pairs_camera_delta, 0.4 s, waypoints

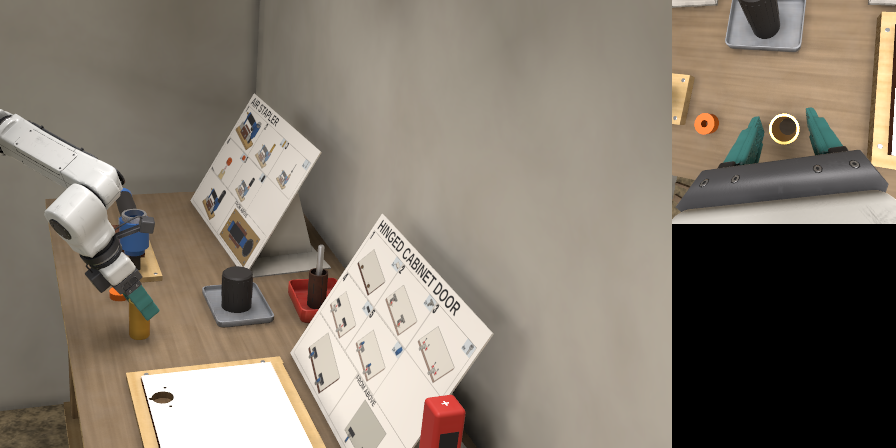R -347 140 1754, 36 69 62, 57 36 -74, 60. Base. Camera 909, 7 -92 -39

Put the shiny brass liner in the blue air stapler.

position x=+0 y=+0 z=+0 grip=-47 | base forward=+0 left=+0 turn_left=+0.0
